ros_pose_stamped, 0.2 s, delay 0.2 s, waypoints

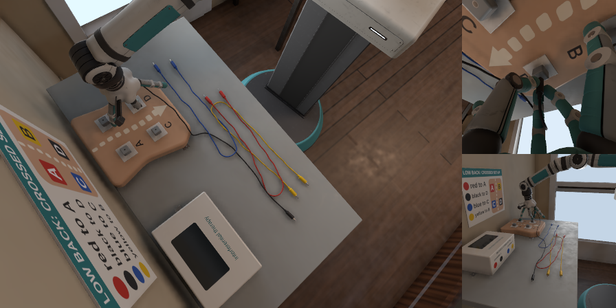R 682 -318 95, -19 -12 -97, -13 -98 15, 9, tips 0 -12 146, 93 -30 144, 7 11 146, -8 9 146, -100 -32 140. Base. Camera 828 105 804, -29 -10 -95, -64 76 11
pose: {position: {x: 0.6822, y: -0.3176, z: 0.0950}, orientation: {x: 0.991, y: -0.072, z: -0.091, w: 0.069}}
gripper: {position: 0.0086}
thumb: {thumb_x: 0.0000, thumb_y: -0.0119, thumb_z: 0.1461}
index: {index_x: 0.0925, index_y: -0.0301, index_z: 0.1435}
middle: {middle_x: 0.0068, middle_y: 0.0114, middle_z: 0.1463}
ring: {ring_x: -0.0077, ring_y: 0.0089, ring_z: 0.1457}
little: {little_x: -0.1005, little_y: -0.0325, little_z: 0.1397}
base: {forward: 0.0000, left: 0.0000, turn_left: 0.000}

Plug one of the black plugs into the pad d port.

pose: {position: {x: 0.6823, y: -0.3178, z: 0.0926}, orientation: {x: 0.991, y: -0.072, z: -0.091, w: 0.069}}
gripper: {position: 0.0276}
thumb: {thumb_x: 0.0000, thumb_y: -0.0216, thumb_z: 0.1465}
index: {index_x: 0.1109, index_y: -0.0362, index_z: 0.1308}
middle: {middle_x: 0.0125, middle_y: 0.0171, middle_z: 0.1462}
ring: {ring_x: -0.0127, ring_y: 0.0175, ring_z: 0.1467}
little: {little_x: -0.1100, little_y: -0.0353, little_z: 0.1320}
base: {forward: 0.0000, left: 0.0001, turn_left: 0.000}
